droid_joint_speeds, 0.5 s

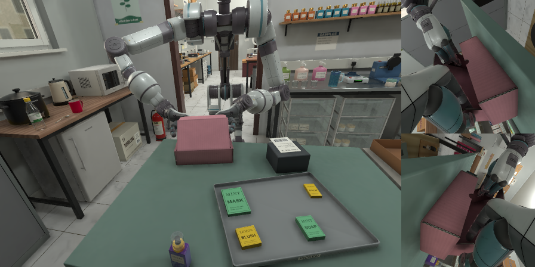R joints 83 60 -121 109 -82 -43 69, 656 -208 102, 99 2 -14, -1 100 8, 15, tips 21 32 153, 23 82 155, 9 53 89. L joints 14 21 -35 113 -20 -19 -44, 639 1 106, 98 14 -14, -15 98 -8, 0, tips 22 -46 151, 25 -64 154, 9 -56 79. Torso joints 541. Base. Camera 1409 -10 479, -89 -12 -45, -10 99 -7

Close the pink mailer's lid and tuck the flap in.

[-0.02, 0.04, 0.00, 0.06, 0.00, -0.01, -0.05, 0.88, 0.000, 0.000, 0.000, 0.000, 0.000, 0.000, 0.000, 0.003, 0.008, 0.00, 0.00, 0.00, 0.00, 0.00, 0.00, 0.00, 1.00, 0.000, 0.000, 0.000, 0.000, 0.000, 0.000, 0.000, 0.000, 0.000, 0.000, 0.000, 0.000, 0.000]
